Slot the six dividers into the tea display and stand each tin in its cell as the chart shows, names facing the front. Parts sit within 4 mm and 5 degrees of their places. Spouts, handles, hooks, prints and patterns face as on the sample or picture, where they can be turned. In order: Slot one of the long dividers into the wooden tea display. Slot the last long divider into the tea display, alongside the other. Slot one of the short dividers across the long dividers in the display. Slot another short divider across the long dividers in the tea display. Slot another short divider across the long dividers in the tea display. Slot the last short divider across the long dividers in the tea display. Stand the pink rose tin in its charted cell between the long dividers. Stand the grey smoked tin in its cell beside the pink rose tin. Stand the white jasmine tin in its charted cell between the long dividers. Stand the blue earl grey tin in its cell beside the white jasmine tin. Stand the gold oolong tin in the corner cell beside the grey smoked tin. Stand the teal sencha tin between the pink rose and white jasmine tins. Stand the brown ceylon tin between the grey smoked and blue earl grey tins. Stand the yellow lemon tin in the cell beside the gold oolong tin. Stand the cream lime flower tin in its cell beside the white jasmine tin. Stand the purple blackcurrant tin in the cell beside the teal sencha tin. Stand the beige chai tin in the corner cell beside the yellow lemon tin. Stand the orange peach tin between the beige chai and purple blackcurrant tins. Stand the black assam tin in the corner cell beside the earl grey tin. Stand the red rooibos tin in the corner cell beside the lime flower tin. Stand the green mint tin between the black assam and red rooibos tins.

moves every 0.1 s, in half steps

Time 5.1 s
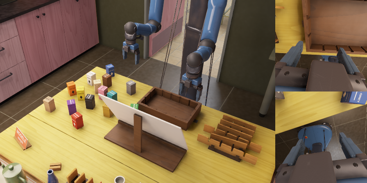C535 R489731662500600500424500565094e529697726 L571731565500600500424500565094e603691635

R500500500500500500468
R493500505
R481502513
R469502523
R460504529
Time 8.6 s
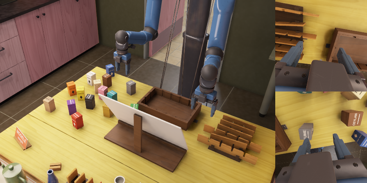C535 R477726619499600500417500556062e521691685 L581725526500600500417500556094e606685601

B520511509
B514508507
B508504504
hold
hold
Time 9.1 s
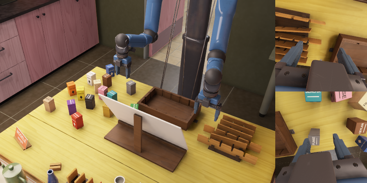C535 R477726611499600500416500555062e520691675 L583725519500600500416500555094e607685594

hold
hold
hold
hold
L508506489500486500460
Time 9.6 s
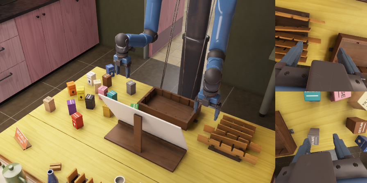C535 R477726612499600500416500555062e520691676 L583725520500600500416500554094e607685594

L516510481500470500460
L518512477500464500460
L518512477500464500500
L519512475500462500500
L521514473500462500460
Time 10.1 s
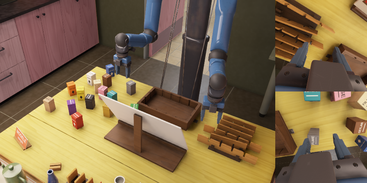C535 R477726612499600500416500555062e520691676 L588729513500600501402500522060e607684590

L521514473500462500461
L519512475498462500500
L519512475498462500500
L519512475500462500500
L521512475500464500500
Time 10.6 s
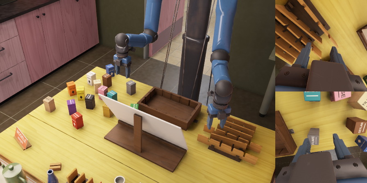C535 R477726612499600500416500555062e520691676 L594733506500600501401500485045e609681584

L519512473500464500500
L519514475500462500500
L521514475498462500500
L521512475498462500500
L519512475500462500500
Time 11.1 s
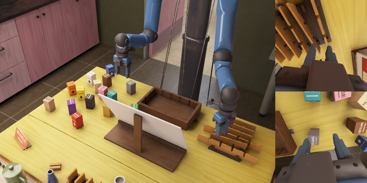C535 R477726612499600500416500555062e520691676 L599737499500600500413500451028e610678578

L519512475500464500500
L521514475500464500500
L521514473500462500500
L519512475498462500500
L516514479498464500500
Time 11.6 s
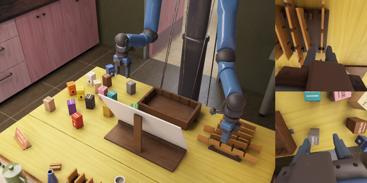C535 R477726612499600500416500555062e520691676 L604740492500600500433500426028e612673571

L513516482500468500500
L508510489500480500500
hold
hold
hold
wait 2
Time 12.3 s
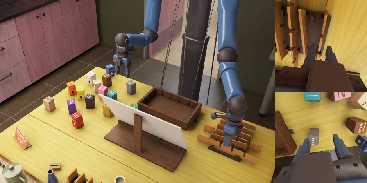C535 R477726612499600500416500555062e520691676 L605742490500600500445500416028e612671568

L502500502
hold
hold
hold
L500520502
L500540502
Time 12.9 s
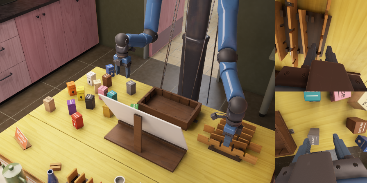C535 R477726612499600500416500555062e520691676 L606744490500600500445500416028e612671568

L500546502
L500538500
L500522500
hold
hold
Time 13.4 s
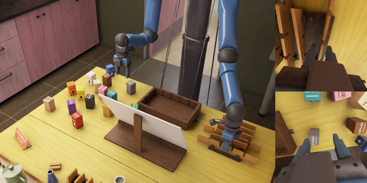C535 R477726612499600500416500555062e520691676 L606753490500600500445500416028e612669566

L500498500500500500472
hold
hold
hold
hold
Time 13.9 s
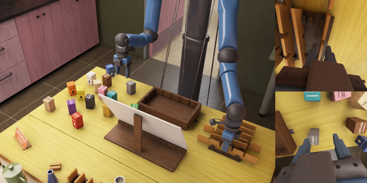C535 R477726612499600500416500555062e520691676 L606752490500600500445500416017e612668566

hold
hold
hold
L500496502
L500480500
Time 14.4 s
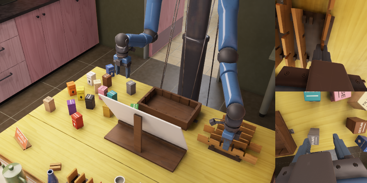C535 R477726612499600500416500555062e520691676 L606752490500600500445500416005e612669566

L500460502
L490446512
L476442528
L456450551
L439464568
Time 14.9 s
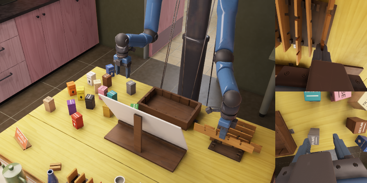C535 R477726612499600500416500555062e520691676 L599738498500600500445500416005e611676575

L429478578502500500500
L426488582
L424496582502500502500
L426500582
L426502582
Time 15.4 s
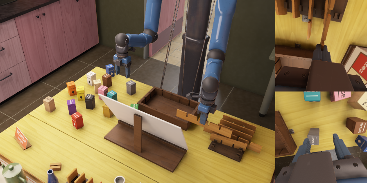C535 R477726612499600500416500555062e520691676 L579736520499600500445500416005e606685594

L426502582
L426500582
L426500580
L426500580502500502500
L426500582
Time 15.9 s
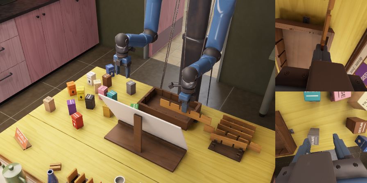C535 R477726612499600500416500555062e520691676 L561736541499600500445500416005e604689607

L428500580
L431500577
L437500568
L447500557
L462502542502500502500
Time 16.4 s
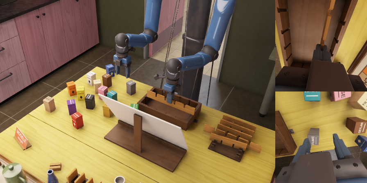C535 R477726612499600500416500555062e520691676 L543736562499600501445500416005e603690613

L475506528
L487504514
hold
hold
hold
hold
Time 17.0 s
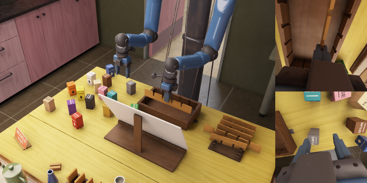C535 R477726612499600500416500555062e520691676 L540737564498600501445500416005e602690614

L500510500
L500518500
L502516498
L505510497
L502510498
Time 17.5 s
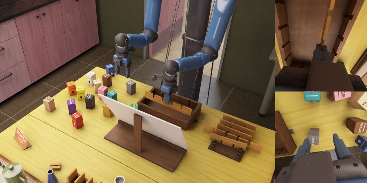C535 R477726612499600500416500555062e520691676 L541741564498600501445500416005e603690615

L500514500
L500520500500500498500
L500526500498500498500
L498530502498500498500
L498532502498500498500
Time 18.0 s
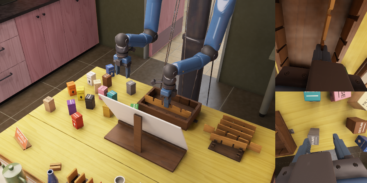C535 R477726612499600500416500555062e520691676 L540748564500600501445500416005e602690615

L500528500
L500520500
L500512500
L500506500500500500513
hold
